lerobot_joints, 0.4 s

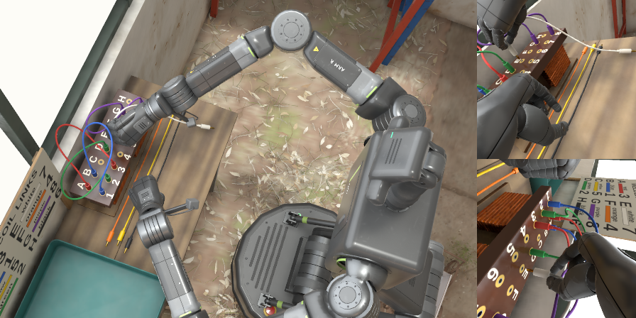R joints 106 20 -121 74 70 -9 -23, 695 -21 185, 79 -3 -61, 4 100 0, 0, tips 15 37 124, 16 56 125, 6 44 66, -10 42 59, -22 40 54. L joints 64 38 -66 92 76 -49 4, 540 70 95, -5 -25 -97, -71 69 -14, 8, tips 15 -30 125, 15 -63 126, 6 -43 75, -10 -40 66, -21 -39 60. Torso joints 257. Base. Camera 341 439 1509, 1 -35 -94, -94 -32 10
{"right_j1.pos": 105.7, "right_j2.pos": 19.6, "right_j3.pos": -121.3, "right_j4.pos": 74.2, "right_j5.pos": 70.5, "right_j6.pos": -8.7, "right_j7.pos": -23.3, "right_grip.pos": 0, "right_thumb_x.pos": 15.1, "right_thumb_y.pos": 37.5, "right_thumb_z.pos": 124.1, "right_index_x.pos": 16.1, "right_index_y.pos": 55.9, "right_index_z.pos": 125.0, "right_middle_x.pos": 6.5, "right_middle_y.pos": 44.0, "right_middle_z.pos": 66.3, "right_ring_x.pos": -9.7, "right_ring_y.pos": 42.0, "right_ring_z.pos": 59.4, "right_little_x.pos": -21.7, "right_little_y.pos": 40.5, "right_little_z.pos": 53.9, "left_j1.pos": 64.2, "left_j2.pos": 38.4, "left_j3.pos": -65.7, "left_j4.pos": 92.5, "left_j5.pos": 76.1, "left_j6.pos": -49.3, "left_j7.pos": 4.1, "left_grip.pos": 8, "left_thumb_x.pos": 14.9, "left_thumb_y.pos": -30.2, "left_thumb_z.pos": 124.6, "left_index_x.pos": 15.3, "left_index_y.pos": -62.8, "left_index_z.pos": 125.5, "left_middle_x.pos": 6.3, "left_middle_y.pos": -43.5, "left_middle_z.pos": 74.5, "left_ring_x.pos": -9.8, "left_ring_y.pos": -40.0, "left_ring_z.pos": 66.3, "left_little_x.pos": -21.5, "left_little_y.pos": -39.0, "left_little_z.pos": 59.9, "t1.pos": 256.7, "forward.pos": 0.0, "left.pos": 0.0, "turn_left.pos": 0.0}

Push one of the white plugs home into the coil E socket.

{"right_j1.pos": 105.0, "right_j2.pos": 20.1, "right_j3.pos": -120.2, "right_j4.pos": 74.7, "right_j5.pos": 68.9, "right_j6.pos": -9.3, "right_j7.pos": -22.7, "right_grip.pos": 0, "right_thumb_x.pos": 15.1, "right_thumb_y.pos": 41.8, "right_thumb_z.pos": 122.9, "right_index_x.pos": 16.3, "right_index_y.pos": 51.1, "right_index_z.pos": 123.4, "right_middle_x.pos": 6.4, "right_middle_y.pos": 43.9, "right_middle_z.pos": 66.3, "right_ring_x.pos": -10.0, "right_ring_y.pos": 42.1, "right_ring_z.pos": 58.7, "right_little_x.pos": -20.9, "right_little_y.pos": 40.6, "right_little_z.pos": 53.4, "left_j1.pos": 64.2, "left_j2.pos": 38.4, "left_j3.pos": -65.7, "left_j4.pos": 92.5, "left_j5.pos": 76.0, "left_j6.pos": -49.3, "left_j7.pos": 4.2, "left_grip.pos": 8, "left_thumb_x.pos": 14.8, "left_thumb_y.pos": -30.3, "left_thumb_z.pos": 124.6, "left_index_x.pos": 15.2, "left_index_y.pos": -63.0, "left_index_z.pos": 125.6, "left_middle_x.pos": 6.9, "left_middle_y.pos": -43.5, "left_middle_z.pos": 74.2, "left_ring_x.pos": -10.6, "left_ring_y.pos": -40.0, "left_ring_z.pos": 65.9, "left_little_x.pos": -21.0, "left_little_y.pos": -39.1, "left_little_z.pos": 59.2, "t1.pos": 256.7, "forward.pos": 0.1, "left.pos": 0.0, "turn_left.pos": 0.0}
